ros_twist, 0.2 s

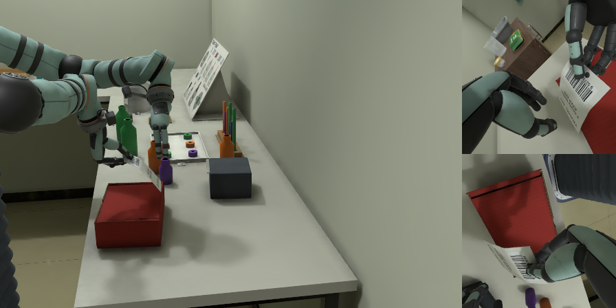R 460 89 950, 72 48 -50, -54 -5 -84, 0, tips 12 34 105, 17 42 105, 4 43 104. L 533 114 958, 0 0 -100, -20 98 0, 24, tips 13 -21 105, 17 -58 106, 4 -58 105. Base. Camera 651 -1087 1383, 4 94 -34, 100 -4 0

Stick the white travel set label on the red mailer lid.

right_twist: {linear: {x: -0.017, y: -0.011, z: 0.000}, angular: {x: -0.02, y: 0.07, z: 0.04}}
right_gripper: {position: 0.000}
right_thumb: {thumb_x: 0.000, thumb_y: 0.000, thumb_z: 0.000}
right_index: {index_x: 0.000, index_y: 0.000, index_z: 0.000}
right_middle: {middle_x: 0.000, middle_y: 0.000, middle_z: 0.000}
left_twist: {linear: {x: -0.007, y: 0.039, z: -0.044}, angular: {x: -0.02, y: 0.00, z: 0.07}}
left_gripper: {position: 0.024}
left_thumb: {thumb_x: 0.000, thumb_y: 0.000, thumb_z: 0.000}
left_index: {index_x: 0.000, index_y: 0.000, index_z: 0.000}
left_middle: {middle_x: 0.000, middle_y: 0.000, middle_z: 0.000}
cmd_vel: {linear: {x: 0.000, y: 0.000}, angular: {z: 0.00}}
